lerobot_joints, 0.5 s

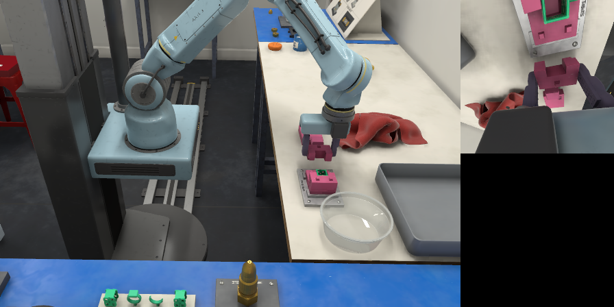R joints 0 38 -43 96 11 67 19, 526 -249 53, 0 -1 -100, -100 0 0, 54. Torso joints 377. Camera 296 -1022 583, 0 82 -58, 100 2 2
{"j1.pos": -0.1, "j2.pos": 38.4, "j3.pos": -42.6, "j4.pos": 95.6, "j5.pos": 10.8, "j6.pos": 67.4, "j7.pos": 19.0, "grip.pos": 75, "t1.pos": 376.7}

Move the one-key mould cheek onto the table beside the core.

{"j1.pos": -1.4, "j2.pos": 40.3, "j3.pos": -41.2, "j4.pos": 99.1, "j5.pos": 15.0, "j6.pos": 61.7, "j7.pos": 20.5, "grip.pos": 68, "t1.pos": 376.7}
